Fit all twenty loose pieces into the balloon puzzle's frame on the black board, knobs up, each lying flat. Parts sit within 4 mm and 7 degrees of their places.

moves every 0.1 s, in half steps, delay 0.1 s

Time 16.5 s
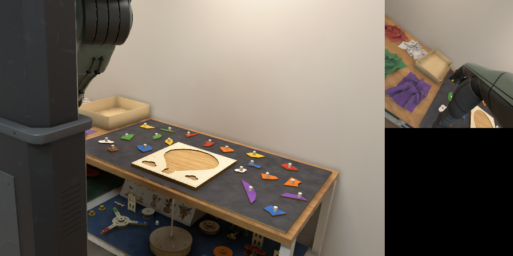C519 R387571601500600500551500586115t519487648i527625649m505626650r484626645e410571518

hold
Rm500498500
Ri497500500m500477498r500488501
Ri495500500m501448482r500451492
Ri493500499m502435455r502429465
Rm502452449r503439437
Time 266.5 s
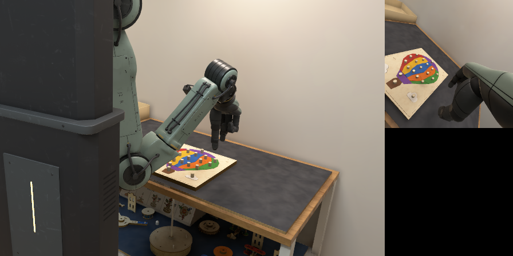C519 R530601523500600500535500594039t520516648i520596650m507553589r487548580e468604468

done
